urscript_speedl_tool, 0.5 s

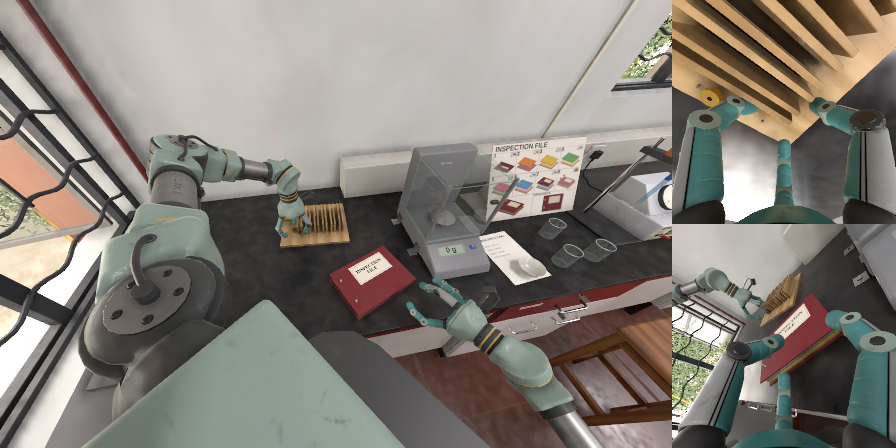R 237 549 299, -57 15 81, 24 97 -1, 69, tips 0 -8 147, 53 28 147, -51 30 147. L -156 614 581, -1 100 0, 95 1 -31, 65, tips 0 41 147, 35 -20 147, -35 -20 147. Base. Head 43 45. Camera 1528, 0 71 70, 100 0 0

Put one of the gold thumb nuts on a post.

speedl(in_tool([0.000, 0.000, 0.000, 0.00, 0.00, 0.00]), a=5) # right
rq_move(131) # right
set_thumb([0.000, 0.000, 0.000]) # right
set_index([0.000, 0.000, 0.000]) # right
set_middle([0.000, 0.000, 0.000]) # right
speedl(in_tool([0.000, 0.000, 0.022, 0.00, 0.00, 0.00]), a=5) # left
rq_move(139) # left
set_thumb([0.000, 0.000, 0.000]) # left
set_index([0.000, 0.000, 0.000]) # left
set_middle([0.000, 0.000, 0.000]) # left
set_base([0.000, 0.000, 0.000])
set_head([0.00, 0.00])
